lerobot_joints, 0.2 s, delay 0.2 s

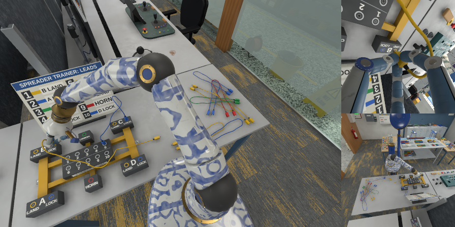R joints -16 50 50 87 -10 31 -49, 384 534 1005, -12 60 -79, -15 78 61, 6, tips 0 -7 145, 12 5 146, -11 5 146. Torso joints 570. Base. Camera 11 135 1584, 56 -13 -81, -23 -97 0
{"j1.pos": -15.8, "j2.pos": 49.6, "j3.pos": 49.6, "j4.pos": 87.5, "j5.pos": -9.7, "j6.pos": 31.4, "j7.pos": -48.6, "grip.pos": 4, "thumb_x.pos": 0.0, "thumb_y.pos": -7.4, "thumb_z.pos": 144.9, "index_x.pos": 11.9, "index_y.pos": 5.0, "index_z.pos": 145.6, "middle_x.pos": -11.4, "middle_y.pos": 4.7, "middle_z.pos": 145.8, "t1.pos": 569.6, "forward.pos": 0.0, "left.pos": 0.0, "turn_left.pos": 0.0}

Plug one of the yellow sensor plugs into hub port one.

{"j1.pos": -17.5, "j2.pos": 57.1, "j3.pos": 47.7, "j4.pos": 88.1, "j5.pos": -11.3, "j6.pos": 23.0, "j7.pos": -50.7, "grip.pos": 0, "thumb_x.pos": 0.0, "thumb_y.pos": -6.1, "thumb_z.pos": 144.5, "index_x.pos": -6.1, "index_y.pos": 1.7, "index_z.pos": 135.7, "middle_x.pos": 7.6, "middle_y.pos": 1.7, "middle_z.pos": 135.8, "t1.pos": 569.6, "forward.pos": 0.0, "left.pos": 0.0, "turn_left.pos": 0.0}
